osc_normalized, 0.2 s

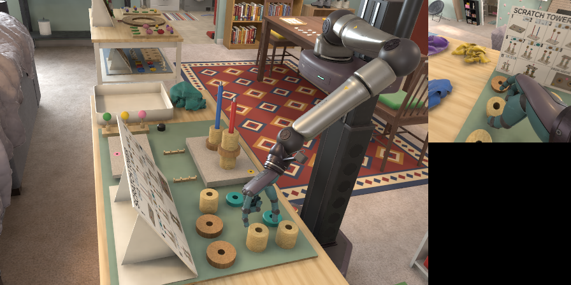R 490 425 104, 0 47 -88, 100 -1 0, 46, tips 15 5 124, 15 89 125, 6 44 74, -10 40 66, -22 39 60. Base. Camera 881 1063 773, -30 -81 -51, -95 31 8

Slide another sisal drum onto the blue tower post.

[0.001, 0.007, -0.135, 0.000, 0.000, 0.000, 0.18, 0.000, 0.033, 0.000, 0.000, -0.035, 0.000, 0.000, 0.000, 0.000, 0.000, 0.000, 0.000, 0.000, 0.000, 0.000, 0.000, 0.000, 0.000]
